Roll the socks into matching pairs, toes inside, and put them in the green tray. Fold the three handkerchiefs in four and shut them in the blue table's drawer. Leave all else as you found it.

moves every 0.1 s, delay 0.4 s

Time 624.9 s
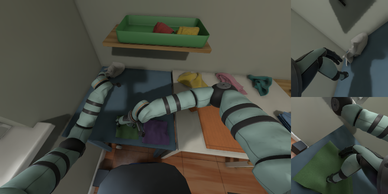C554 R478631297499600500401499513071t513496604i518580605m503580605e572568302 L438614366478590537536543417035t512484604i518437606m503437605e430610265 E497541

Rm501502501
Rt500502501m500501501
Rt500509501i500496500m500497500
Rt500517501i500491501m500494500
R500500499500500499500t501524500i500486501m500491500
Rm500492500
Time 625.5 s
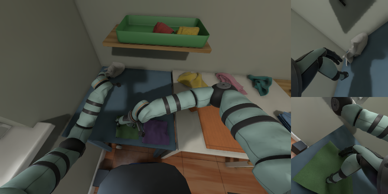C554 R478631297499600500401499513075t513495604i518580606m504584605e572568302 L438614366478590537536543417035t512484604i518437606m503437605e430610265 E497541

Rt501511499i500494499
Rt500505499i500495499m500493500
Ri500495499m500492500
hold
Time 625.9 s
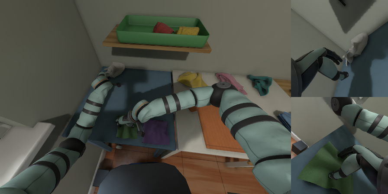C554 R478630297500600500401500513048t513513605i518570607m503576605e571567303 L438614366478590537536543417035t512484604i518437606m503437605e430610265 E497541

Rm500495500
Ri500497500m500496500
hold
R501497500
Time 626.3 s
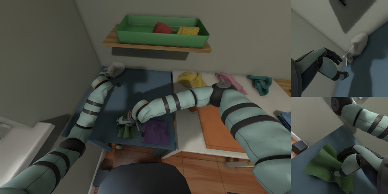C554 R478631297500600500401500513038t513516605i518565605m503569605e571567302 L438614366478590537536543417035t512484604i518437606m503437605e430610265 E497541

R501493500m500498500
R501488499m500498500e500489503
R500483498
R500481498t500493500i500506500m500504500
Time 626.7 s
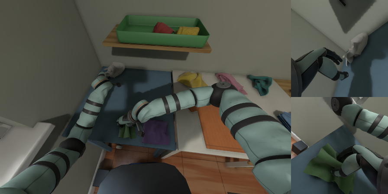C554 R478630297500600500401500513035t513516604i518562605m503565605e571567302 L438614366478590537536543417035t512484604i518437606m503437605e430610265 E497541

R501480499t500496500i500503500m500502500
R504481501500502501500t500491500i500508500m500507500
R507482503500504502500t500498500i500502500m500501500
R513482504500508502500t500493500i500507500m500506500
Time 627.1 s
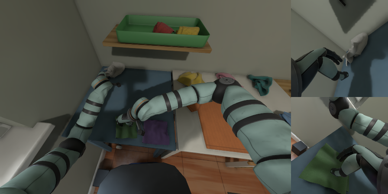C554 R478624297500600501401500514034t513517604i518562605m503564605e572562304 L438614366478590537536543417035t512484604i518437606m503437605e430610265 E497541

R518482507501512503500t500498500i500502500m500501500
R523482509502515504500t500493500i500507500m500507500
R526483510502516505500t500498500i500502500m500502500
R526484511502517505500t500498500i500502500m500502500
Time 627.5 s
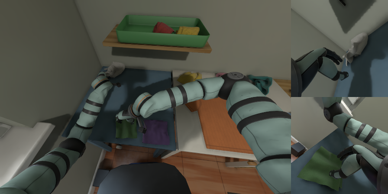C554 R481616298498600501402498520046t513510604i518568606m503569605e576557304 L438614366478590537536543417035t512484604i518437606m503437605e430610265 E497541

R526486511502518504500t500502500i500498500m500498500
R524488509502517504500t500506500
R523489508503515504500t500502500i500499500m500498500
R523491509502515504500t500502500i500499500
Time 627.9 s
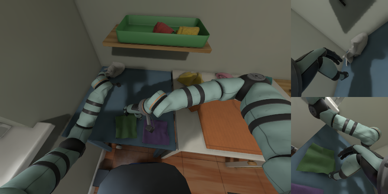C554 R490610302492600504409491540055t513506605i518573606m503573605e586557301 L438614366478590537536543417035t512484604i518437606m503437605e430610265 E497541

R524492509502516504500t500508500i500494500m500496500
R526492509502518504500t500502500i500496500
R526492508502518504500t500505500m500498500
R526492508503518504500t500499500i500498500m500498500
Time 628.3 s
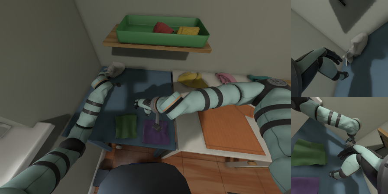C554 R502605308487599510425483563050t513509605i518572606m503571605e600558295 L438614366478590537536543417035t512484604i518437606m503437605e430610265 E497541

R526492509503517504500t500503500i500497500e515498488
R524494508502516504500t501510498i500493499m500496499e513497489
R522494507502515503500t500502500i500497500m500496500
R519495506503513502500t500504500i500496500m500497500
